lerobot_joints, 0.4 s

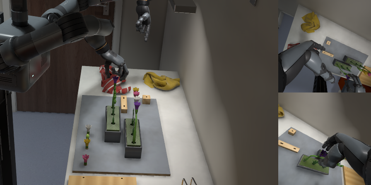R joints 121 29 -94 102 -99 69 -81, 431 141 263, 0 2 -100, 100 7 1, 42, tips 16 17 123, 26 76 125, 6 76 124, -13 40 67. L joints 35 97 -24 71 -61 102 -112, 488 424 387, -11 -85 -52, -26 -48 84, 70, tips 17 12 122, 29 -105 124, 6 -44 75, -13 -41 66. Torso joints 726. Base. Camera 752 -1475 1092, -11 87 -48, 98 18 9
{"right_j1.pos": 120.8, "right_j2.pos": 29.1, "right_j3.pos": -93.7, "right_j4.pos": 101.8, "right_j5.pos": -99.3, "right_j6.pos": 69.4, "right_j7.pos": -81.3, "right_grip.pos": 44, "right_thumb_x.pos": 16.5, "right_thumb_y.pos": 17.3, "right_thumb_z.pos": 123.4, "right_index_x.pos": 26.2, "right_index_y.pos": 75.8, "right_index_z.pos": 125.0, "right_middle_x.pos": 5.6, "right_middle_y.pos": 75.8, "right_middle_z.pos": 124.3, "right_ring_x.pos": -13.1, "right_ring_y.pos": 40.1, "right_ring_z.pos": 66.6, "left_j1.pos": 35.3, "left_j2.pos": 97.3, "left_j3.pos": -23.7, "left_j4.pos": 71.4, "left_j5.pos": -60.8, "left_j6.pos": 102.0, "left_j7.pos": -111.6, "left_grip.pos": 73, "left_thumb_x.pos": 16.6, "left_thumb_y.pos": 12.4, "left_thumb_z.pos": 122.0, "left_index_x.pos": 28.9, "left_index_y.pos": -104.9, "left_index_z.pos": 123.9, "left_middle_x.pos": 5.6, "left_middle_y.pos": -44.0, "left_middle_z.pos": 74.9, "left_ring_x.pos": -13.2, "left_ring_y.pos": -40.7, "left_ring_z.pos": 66.1, "t1.pos": 725.6, "forward.pos": 0.0, "left.pos": 0.0, "turn_left.pos": 0.0}

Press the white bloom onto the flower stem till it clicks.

{"right_j1.pos": 121.3, "right_j2.pos": 40.5, "right_j3.pos": -93.7, "right_j4.pos": 115.8, "right_j5.pos": -100.6, "right_j6.pos": 65.6, "right_j7.pos": -85.3, "right_grip.pos": 44, "right_thumb_x.pos": 16.6, "right_thumb_y.pos": 16.8, "right_thumb_z.pos": 123.4, "right_index_x.pos": 26.6, "right_index_y.pos": 75.9, "right_index_z.pos": 125.1, "right_middle_x.pos": 5.6, "right_middle_y.pos": 76.1, "right_middle_z.pos": 124.5, "right_ring_x.pos": -13.3, "right_ring_y.pos": 40.0, "right_ring_z.pos": 66.0, "left_j1.pos": 35.5, "left_j2.pos": 97.1, "left_j3.pos": -23.8, "left_j4.pos": 71.3, "left_j5.pos": -61.0, "left_j6.pos": 102.1, "left_j7.pos": -111.5, "left_grip.pos": 74, "left_thumb_x.pos": 16.7, "left_thumb_y.pos": 12.1, "left_thumb_z.pos": 122.2, "left_index_x.pos": 28.8, "left_index_y.pos": -104.6, "left_index_z.pos": 123.9, "left_middle_x.pos": 5.6, "left_middle_y.pos": -44.1, "left_middle_z.pos": 74.3, "left_ring_x.pos": -13.2, "left_ring_y.pos": -40.6, "left_ring_z.pos": 66.2, "t1.pos": 725.3, "forward.pos": -0.1, "left.pos": 0.0, "turn_left.pos": 0.0}
